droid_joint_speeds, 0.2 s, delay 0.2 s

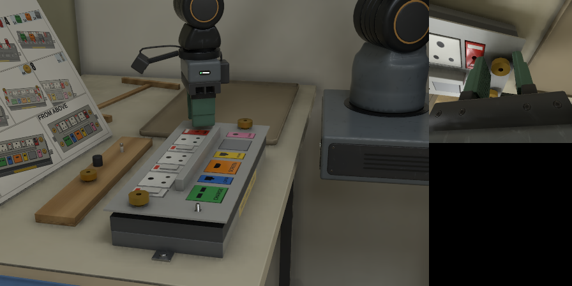R joints -28 19 123 0 38 6, 387 174 74, -1 0 -100, 36 -93 0, 34. Torso joints 475. Base. Camera 190 1116 381, 17 -92 -35, -98 -18 -1

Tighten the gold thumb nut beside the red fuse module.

[0.00, -0.01, 0.01, 0.00, 0.00, -0.59, 1.00, 0.000, 0.000, 0.000, 0.00]
